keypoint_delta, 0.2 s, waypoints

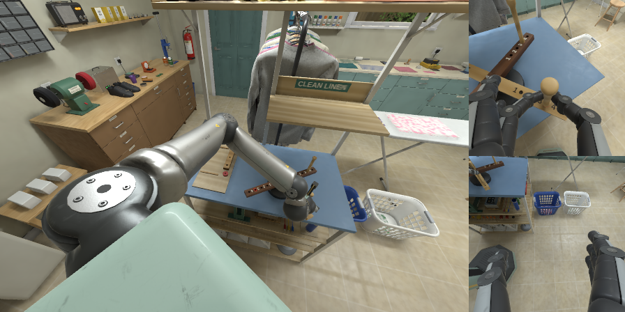R 595 434 -274, 22 73 64, 97 -11 -21, 126, tips 0 -75 145, 23 74 147, 0 74 147, -23 74 147. L 318 628 341, 54 67 50, 66 2 -75, 8, tips 0 15 144, 23 -80 145, 0 -11 146, -23 -78 145. Base. Head 42 46. Camera 1615, 0 72 70, 100 0 0

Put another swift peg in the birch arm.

R500500500500500500500500500 L500500500495500506505500494t500497499i500500500m500506498r500500500 B500500500 E500500
